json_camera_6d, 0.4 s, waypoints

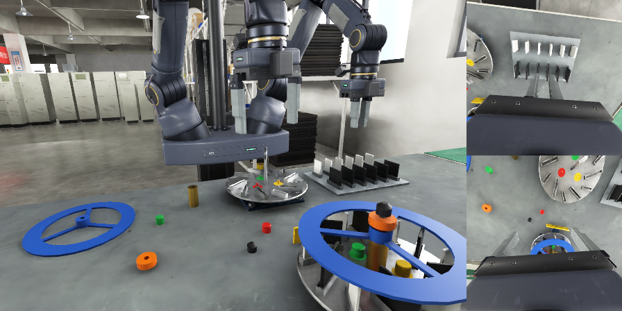R 63 -62 459, 6 95 30, 84 -21 51, 110. L 359 -93 728, 3 96 28, 96 -11 26, 19. Base. Camera 296, -3 -96 -28
{"right": {"position": [0.063, -0.062, 0.459], "rotation": [-0.544, -0.219, 0.810, 0.837, -0.208, 0.505], "gripper": 0.110}, "left": {"position": [0.359, -0.093, 0.728], "rotation": [-0.281, -0.260, 0.924, 0.959, -0.107, 0.261], "gripper": 0.019}, "base": [0.000, 0.000, 0.000]}

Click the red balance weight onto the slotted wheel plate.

{"right": {"position": [0.065, -0.056, 0.459], "rotation": [-0.556, -0.217, 0.803, 0.831, -0.180, 0.527], "gripper": 0.110}, "left": {"position": [0.359, -0.093, 0.728], "rotation": [-0.281, -0.260, 0.924, 0.959, -0.107, 0.262], "gripper": 0.019}, "base": [0.000, 0.000, 0.000]}
